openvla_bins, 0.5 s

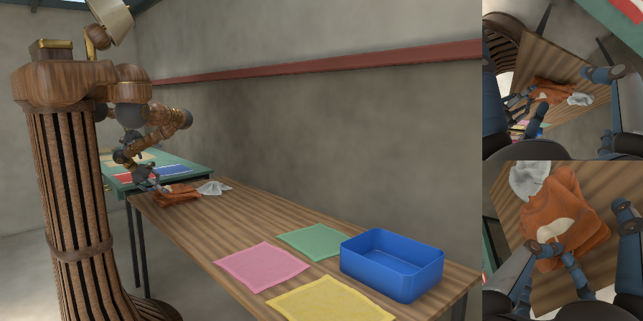R -495 157 1886, 55 63 55, -57 76 -30, 0, tips 0 -11 177, 116 0 177, 0 7 174, -116 0 177. L -671 -29 2128, 37 93 5, -29 6 96, 90, tips 0 55 179, 146 0 157, 0 -55 179, -146 0 158. Base. Camera 649, -4 -98 -22

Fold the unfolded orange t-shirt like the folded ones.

126 150 130 132 129 122 0 128 128 128 128 128 128 128 128 128 128 128 128 128 128 128 128 128 128 118 128 128 128 128 128 128 128 128 128 128 128 128 128 128 128
